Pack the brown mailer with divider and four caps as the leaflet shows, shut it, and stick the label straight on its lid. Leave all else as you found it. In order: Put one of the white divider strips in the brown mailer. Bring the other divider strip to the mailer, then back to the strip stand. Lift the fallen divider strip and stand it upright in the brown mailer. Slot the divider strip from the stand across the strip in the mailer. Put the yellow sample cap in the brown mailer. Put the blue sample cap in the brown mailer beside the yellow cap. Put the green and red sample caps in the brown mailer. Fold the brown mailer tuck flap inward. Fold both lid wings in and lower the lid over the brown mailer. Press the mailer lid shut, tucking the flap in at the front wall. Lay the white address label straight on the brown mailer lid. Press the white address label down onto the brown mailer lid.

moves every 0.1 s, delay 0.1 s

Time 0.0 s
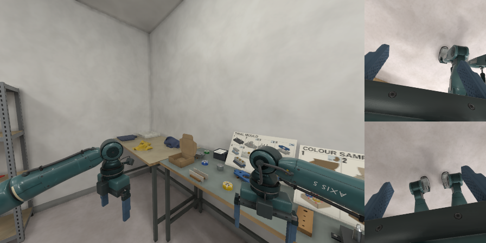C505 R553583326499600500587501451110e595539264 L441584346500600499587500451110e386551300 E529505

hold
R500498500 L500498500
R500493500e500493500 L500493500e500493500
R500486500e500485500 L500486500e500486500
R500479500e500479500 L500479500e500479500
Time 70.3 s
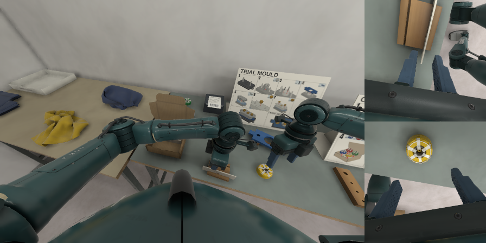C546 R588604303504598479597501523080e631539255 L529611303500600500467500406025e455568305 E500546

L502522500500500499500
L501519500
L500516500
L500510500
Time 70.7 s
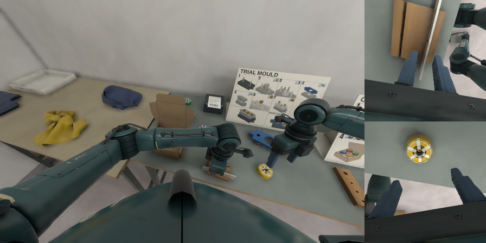C546 R588604303504598479597501523080e631539255 L531621303500600499467500406025e455572303 E500546

hold
hold
L500499500500500500496
hold
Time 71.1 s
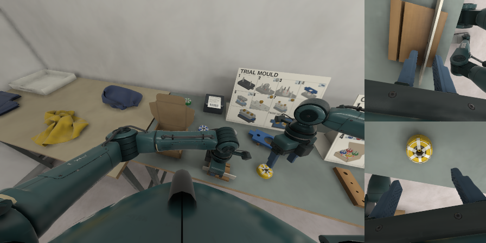C546 R588604303504598479597501523080e631539255 L531624303501600500467500406025e455573302 E500546

L500500500500500500496
L500500500
L500500500500500500496
hold
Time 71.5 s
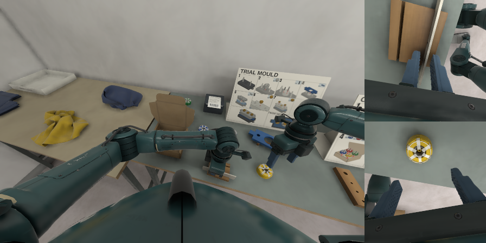C546 R588604303504598479597501523080e631539255 L531624303501600500467500406018e455573302 E500546

L500500500500500500496
hold
L500500500500500500497
hold
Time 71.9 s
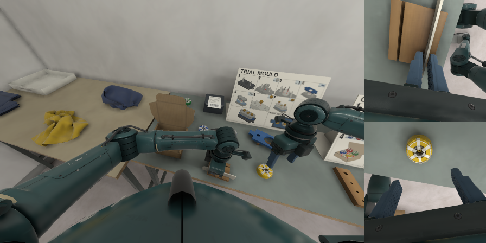C546 R588604303504598479597501523080e631539255 L531624303501600500467500406010e455573302 E500546

L500500500500500500497
hold
hold
hold
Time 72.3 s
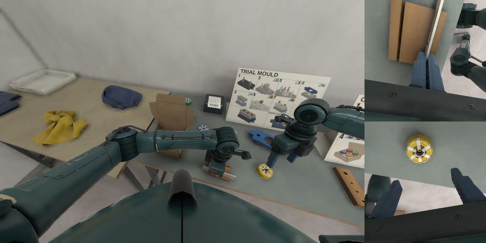C546 R588604303504598479597501523080e631539255 L531624303501600500467500406002e455573302 E500546

L500485500
L500471500500500500505
L498467501
L496472503500498500500
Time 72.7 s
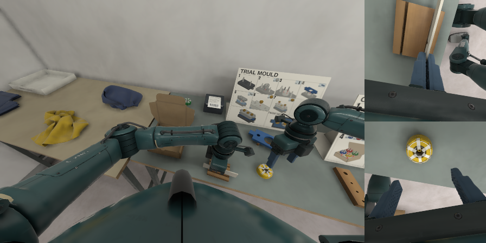C546 R588604303504598479597501523080e631539255 L530616303501600500467500406002e455571304 E500546

L495481504500491500500
L494490505499485501500e495491505
L492497505499482501500e492488507
L491498507500481500500
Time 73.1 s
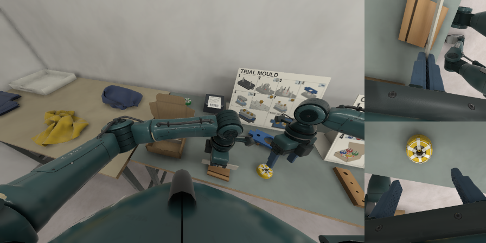C546 R588604303504598479597501523080e631539255 L528609305500600499481499402002e454567306 E500546

L490499507500480500500
L490499507500480500500
L490500507500481500500
L489500507500481500500
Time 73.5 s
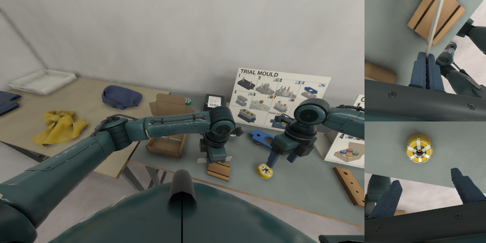C546 R588604303504598479597501523080e631539255 L524609307501600500507500400002e450566307 E500546

L489500507500481500500e490500501
L490499507500481500500e489492504
L490499508500480500500e489492504
L490499507499480500500
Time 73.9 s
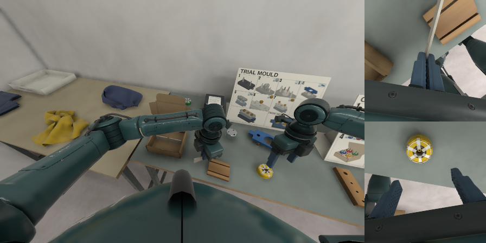C546 R588604303504598479597501523080e631539255 L519609311501600500538500408002e445566307 E500546

L489500507499481500500
L489500507500481501500
L489500507500481501500
L490499507500481500500
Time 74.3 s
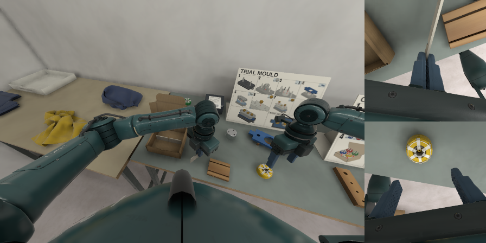C546 R588604303504598479597501523080e631539255 L515609313500600500560500420002e441566307 E500546

L490499507500481500500e490499500
L490500507500481500500e489491504
L490500507500481500500e489492503
L489499507500481500500
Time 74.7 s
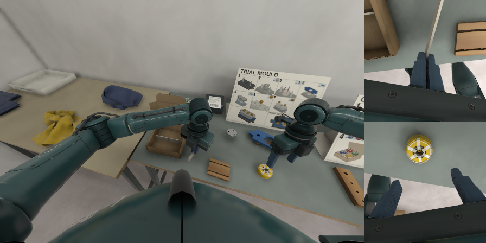C546 R588604303504598479597501523080e631539255 L511608316500600500580500441002e437565308 E500546

L489499507500481500500
L488500508500482500500
L482500512500485500500
L473500517500489500500
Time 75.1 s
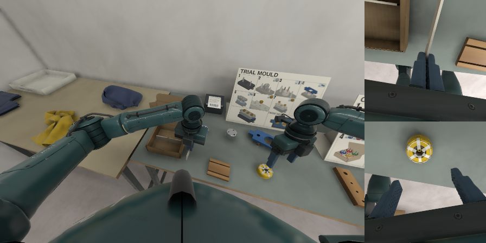C546 R588604303504598479597501523080e631539255 L505608320501600500595500468002e433566307 E500546

L463500523
L456500527
L452499529
L455500527500500501500
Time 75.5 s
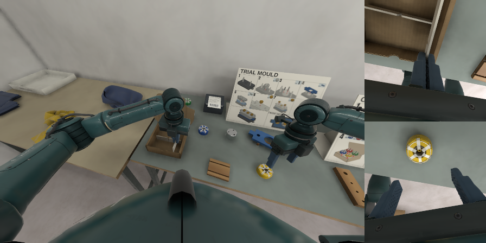C546 R588604303504598479597501523080e631539255 L489608330501600500597499475002e420565305 E500546

L472500517
L491500506
hold
hold
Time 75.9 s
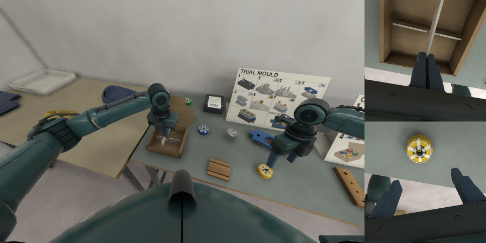C546 R588604303504598479597501523080e631539255 L479608336500600500597500475002e412563303 E500546

L501506503
L502513506500499500500
L502517504
L501517501e500504498
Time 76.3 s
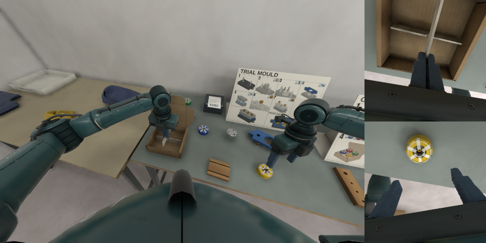C546 R588604303504598479597501523080e631539255 L480612338500600500597500476002e413564303 E500546

L500511500
hold
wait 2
L500501500
L500503500
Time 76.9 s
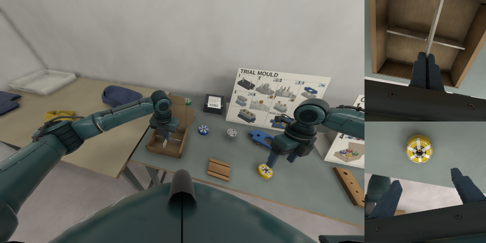C546 R588604303504598479597501523080e631539255 L480615338500600500597500476002e413565302 E500546

L500505500
L500506500
L500506500
L500505500
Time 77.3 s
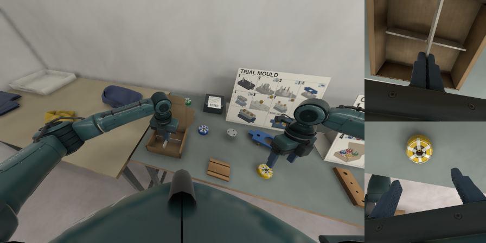C546 R588604303504598479597501523080e631539255 L480617338500600500597500476002e414566302 E500546

L500505500
L500506500
L500506500
L500505500
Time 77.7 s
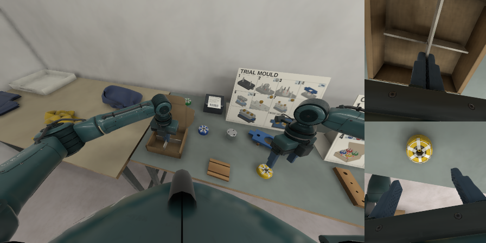C546 R588604303504598479597501523080e631539255 L480620338500600500597500476002e414567301 E500546

L500505500
L500505500
L500505500
L500506500
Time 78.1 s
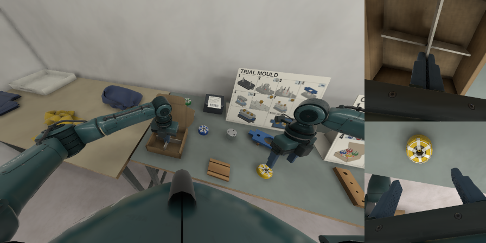C546 R588604303504598479597501523080e631539255 L480622338500600500597500476002e414568301 E500546

L500506500
L500505500
L500505501
L500505501
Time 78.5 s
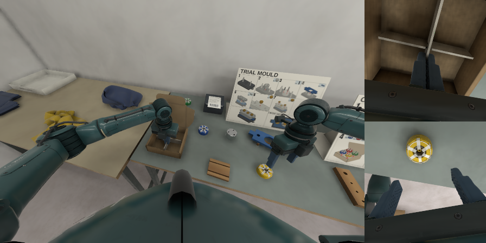C546 R588604303504598479597501523080e631539255 L480624338500600500597500476002e414569301 E500546

L500500500500500500505
hold
hold
hold
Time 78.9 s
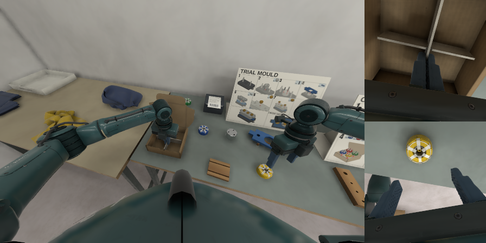C546 R588604303504598479597501523080e631539255 L480625338500600500597500476002e414569300 E500546

hold
hold
hold
R499502501 L500500500500500500516
